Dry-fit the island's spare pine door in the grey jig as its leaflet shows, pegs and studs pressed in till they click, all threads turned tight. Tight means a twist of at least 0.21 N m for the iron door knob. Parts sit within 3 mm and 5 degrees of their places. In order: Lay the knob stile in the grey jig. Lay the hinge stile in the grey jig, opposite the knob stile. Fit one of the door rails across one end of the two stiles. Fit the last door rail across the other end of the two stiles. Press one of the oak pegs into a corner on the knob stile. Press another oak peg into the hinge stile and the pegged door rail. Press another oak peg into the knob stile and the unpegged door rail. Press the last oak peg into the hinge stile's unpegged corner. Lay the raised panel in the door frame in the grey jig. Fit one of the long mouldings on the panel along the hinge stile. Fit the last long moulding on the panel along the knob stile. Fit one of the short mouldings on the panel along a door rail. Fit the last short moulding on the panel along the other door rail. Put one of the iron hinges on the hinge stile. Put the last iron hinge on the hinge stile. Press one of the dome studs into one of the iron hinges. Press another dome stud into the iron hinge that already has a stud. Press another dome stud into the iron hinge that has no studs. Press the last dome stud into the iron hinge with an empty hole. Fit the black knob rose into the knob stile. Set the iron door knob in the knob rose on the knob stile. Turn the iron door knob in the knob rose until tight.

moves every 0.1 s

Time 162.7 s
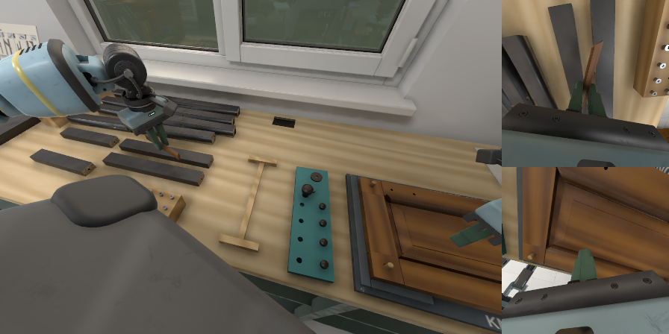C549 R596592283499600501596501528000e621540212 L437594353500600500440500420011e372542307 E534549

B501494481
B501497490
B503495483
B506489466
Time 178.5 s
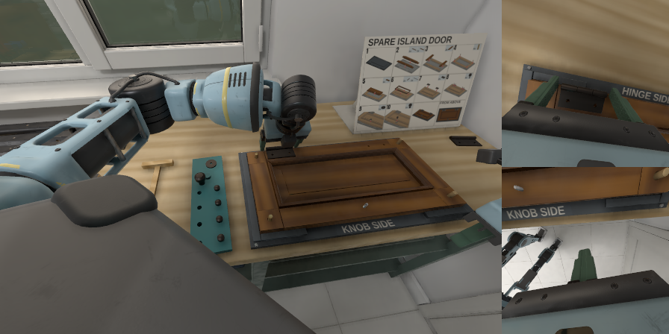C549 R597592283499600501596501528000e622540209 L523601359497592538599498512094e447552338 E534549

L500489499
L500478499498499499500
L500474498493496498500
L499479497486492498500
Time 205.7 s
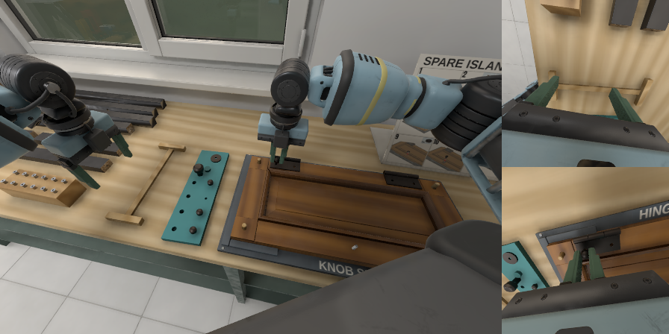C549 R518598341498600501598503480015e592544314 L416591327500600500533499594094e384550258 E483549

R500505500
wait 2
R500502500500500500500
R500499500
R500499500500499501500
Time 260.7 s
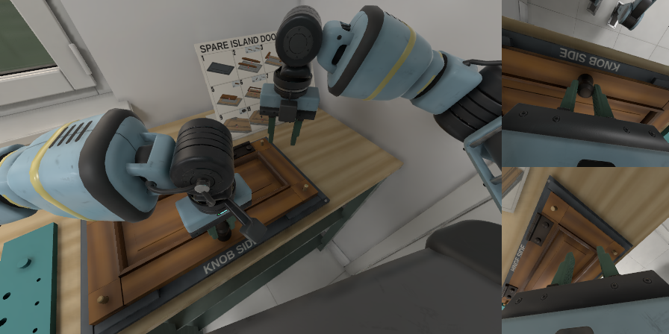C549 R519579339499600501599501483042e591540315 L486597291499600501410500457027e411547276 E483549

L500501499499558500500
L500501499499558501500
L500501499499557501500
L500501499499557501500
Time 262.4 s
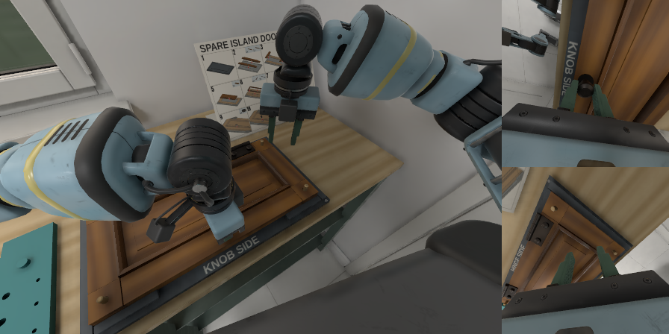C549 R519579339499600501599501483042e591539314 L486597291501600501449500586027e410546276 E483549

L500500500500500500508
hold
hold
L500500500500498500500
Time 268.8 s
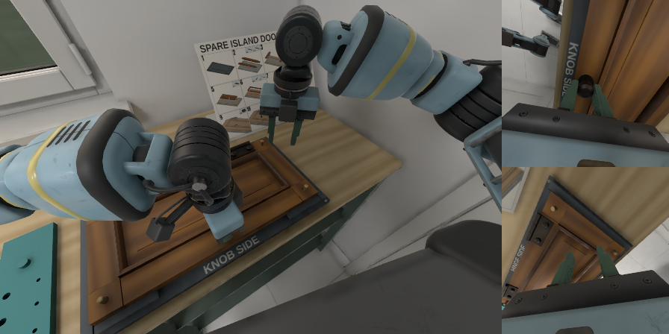C549 R519579339499600501599501483042e591540314 L486597291501600499449501586027e410547276 E483549

L500500500500500500510
L500500500500500500508
hold
hold
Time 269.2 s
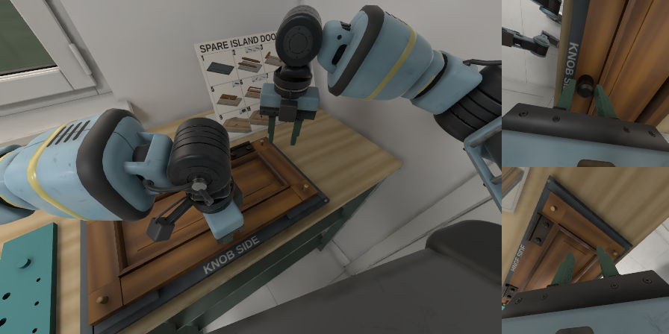C549 R519579339499600501599501483042e591540314 L486597291501600499449501586035e410547276 E483549

L500500500501493500500e500496500
L501500500501471500500
L500500500501451500500
L500500500500443500500
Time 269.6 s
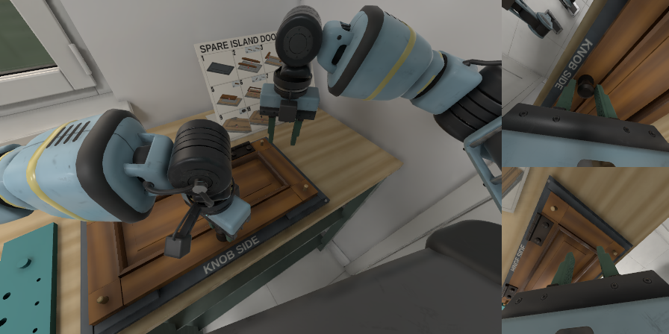C549 R519579339499600501599501483042e591540315 L486597291501600501414500551035e410546276 E483549

L500500500500442500500
L500500500501442500500
L500500500501442500500
L500500500501442499500e500499500
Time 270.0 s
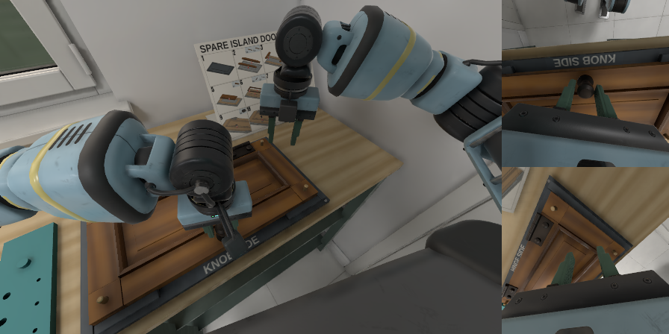C549 R519579339499600501599501483042e591540315 L486597291500600501405500468035e410547276 E483549

L500500501501442499500
L500500501500442500500
L500500500500442500500
L500500500501442500500
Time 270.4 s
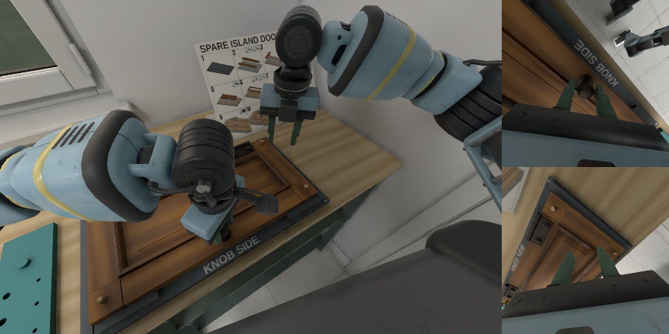C549 R519579339499600501599501483042e591540314 L486597291499600501462500407035e411548276 E483549

L500500500501442499500
L500500500501442499500e500500500
L500500499500442500500
L500500499500442500500
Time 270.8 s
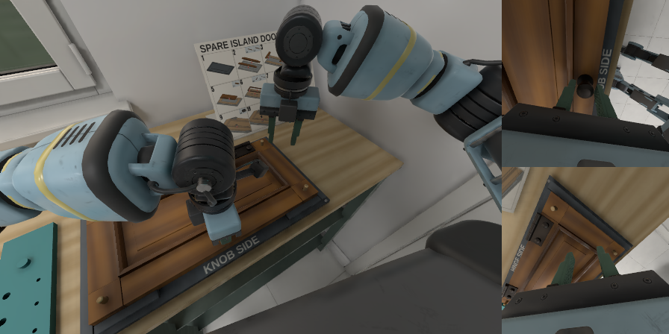C549 R519579339499600501599501483042e591540314 L486597291499600500546500411035e411548276 E483549

L500500500501442500500
L500500500501442500500
L500500500501442500500
L500500500500442500500
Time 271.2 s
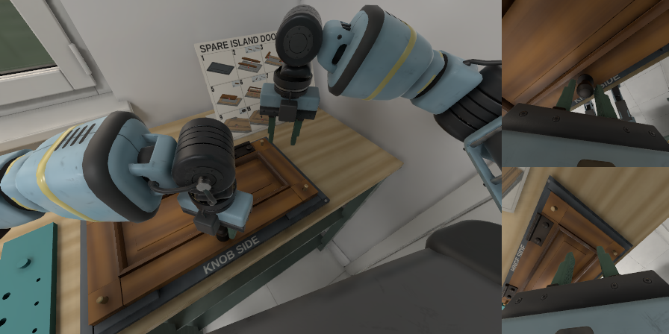C549 R519579339499600501599501483042e591540314 L486597291499600499597501476035e411550276 E483549

L500500500500442499500e500499500
L500500500501441499500
L500500500501441500500
L500500500500442500500
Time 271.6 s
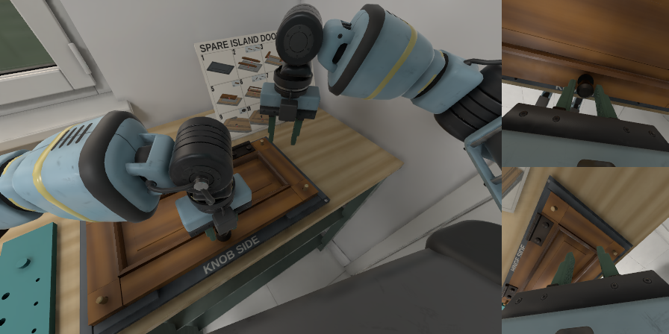C549 R519578339499600501599501483042e591539314 L486597291500600499581500559035e411550276 E483549

L500500500500442500500
L500500500500442500500
L500500500500449500464
L500500500500471500500
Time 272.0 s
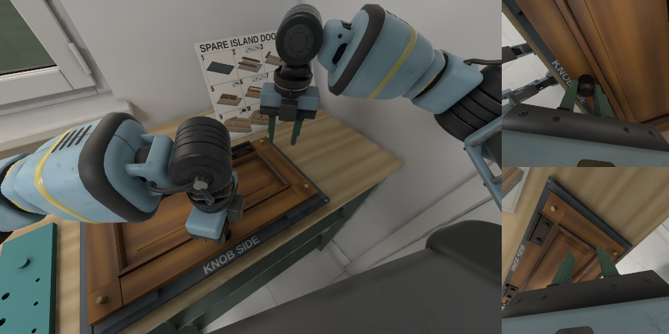C549 R519578339499600501599501483042e591539314 L486597291501600499517501599028e411551276 E483549

L500500500500490500500
hold
L500500500500507500500
L500500500500529500500
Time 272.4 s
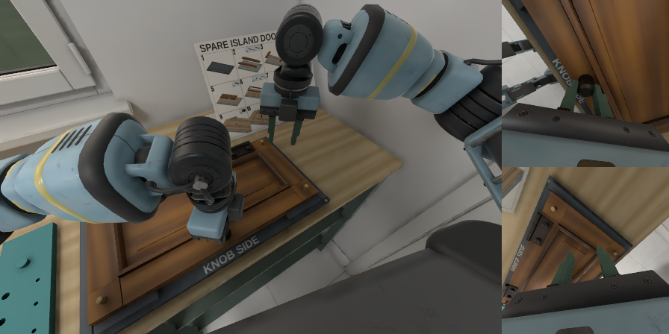C549 R519578339499600501599501483042e591539314 L486597291501600499523501597027e411552276 E483549

L500500500500549500500
L500500500500557500500
L500500500500558500500
L500500500499558501500
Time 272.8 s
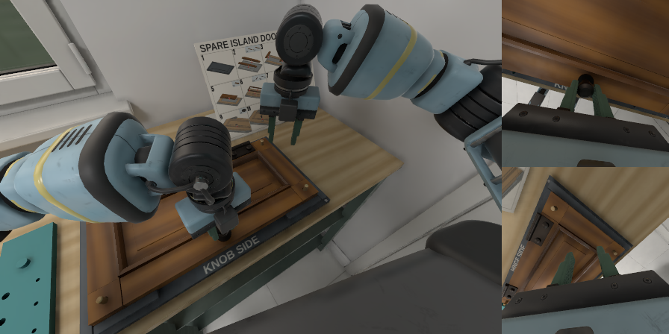C549 R519578339499600501599501483042e591539314 L486597291500600499587500548027e411551276 E483549

L500500500499558501500
L500500500500558500500e499494500
L500500500500558500500
L500500501500559501500
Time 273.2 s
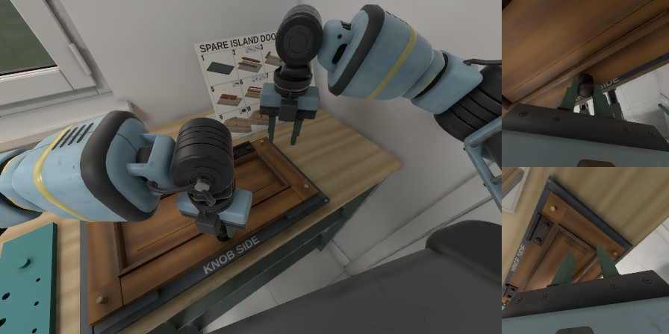C549 R519579339499600501599501483042e591539314 L486597291499600499594500465027e411549276 E483549

L500500501499559501500
L500500501499558501500
L501500501500558500500
L501500500500558500500
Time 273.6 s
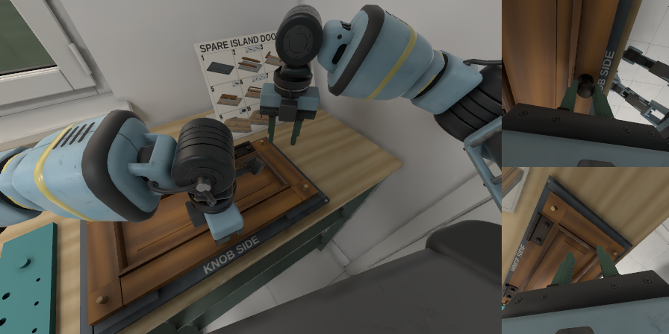C549 R519579339499600501599501483042e591539315 L486597291499600500535501406027e411548276 E483549

L501500500500558500500
L501500500499558500500
L501500500499558500500
L501500500499558500500
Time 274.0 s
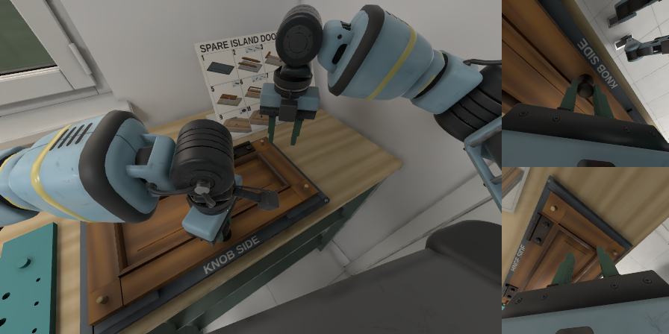C549 R519579339499600501599501483042e591539315 L486597291499600501452501412027e411548276 E483549

L501500500499559500500e500495500
L501500500499559500500
L501500500499558501500
L501500499499558501500
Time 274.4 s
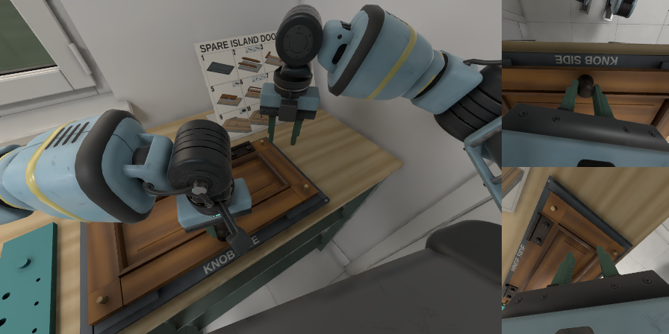C549 R519579339499600501599501483042e591539314 L486597291501600501402501480027e410547276 E483549

L501500499499558501500
L500500499499558501500
L500500499499558501500
L500500500500559501500
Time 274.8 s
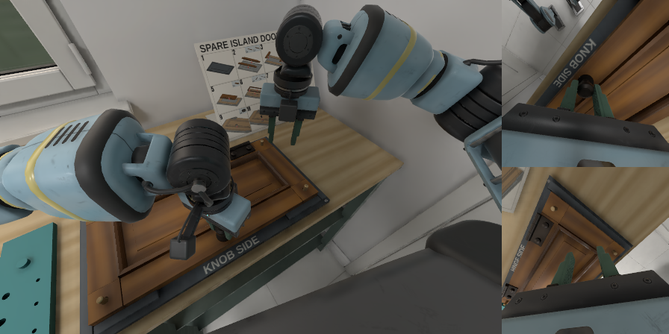C549 R519579339499600501599501483042e591539314 L486597291501600500421501561027e409547276 E483549

L500500500500552501500
L500500500500529501500
L500500500500509501500
hold
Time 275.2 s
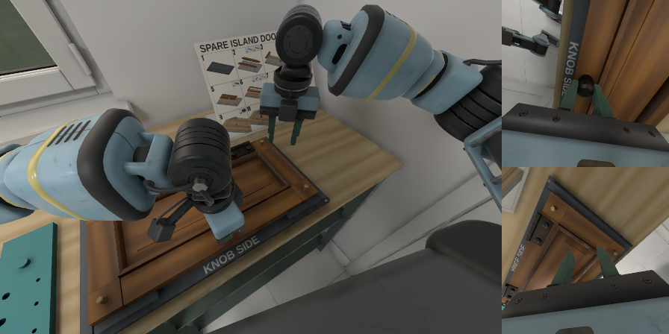C549 R519579339499600501599501483042e591539314 L486597291501600500448501586027e410547276 E483549

hold
L500500500500500500510
L500500500500500500508
hold
hold
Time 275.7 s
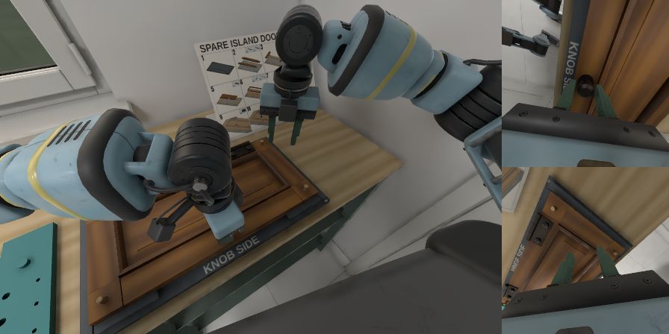C549 R519579339499600501599501483042e591539314 L486597291501600499448501586035e410547276 E483549

L500500500501493500500
L500500500501472500500e500497500
L500500500500452500500
L500500500500443500500
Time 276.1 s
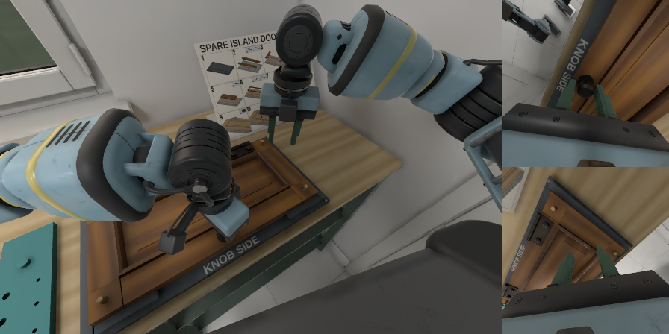C549 R519579339499600501599501483042e591539315 L486597291501600500420500560035e410546276 E483549

L500500500501442500500
L499500500501442500500
L500500500501442499500
L500500500500441499500
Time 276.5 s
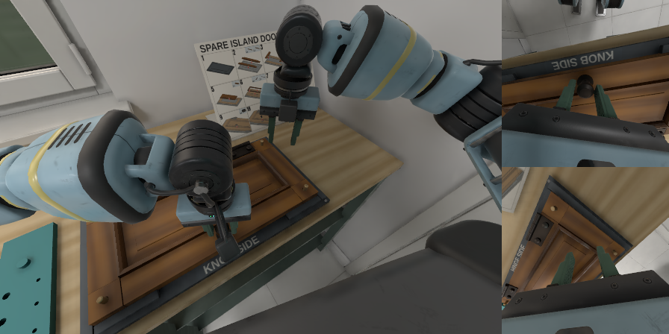C549 R519579339499600501599501483042e591540314 L486597291500600501401500489035e410547276 E483549

L500500500500442499500e500500500
L500500500501442500500
L500500500501442500500
L500500500500442500500
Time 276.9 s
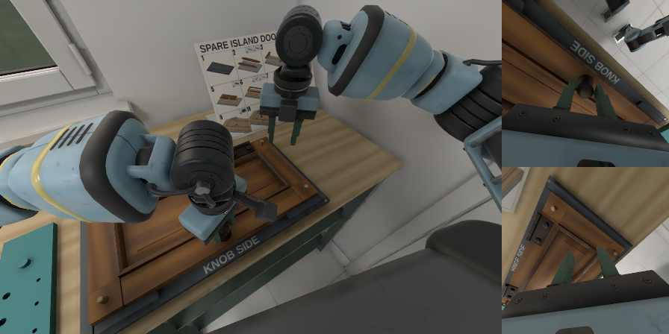C549 R519579339499600501599501483042e591540314 L486597291499600501443501418035e411548276 E483549

L500500500500442500500
L500500500501442500500
L500500500501442500500e499499500
L500500499501442499500
